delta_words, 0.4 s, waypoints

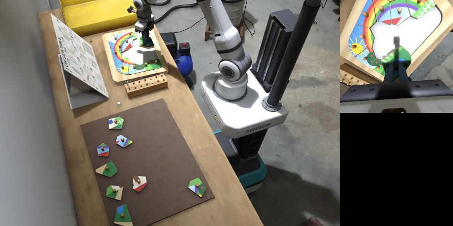R -135 1083 1293, 0 100 -1, 50 0 87, 11. Base. Camera 2078, -1 80 60, 100 1 0

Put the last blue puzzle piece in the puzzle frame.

R left 24 down 11 away 142 tipaway 1 cw 1 close 11 B500500500
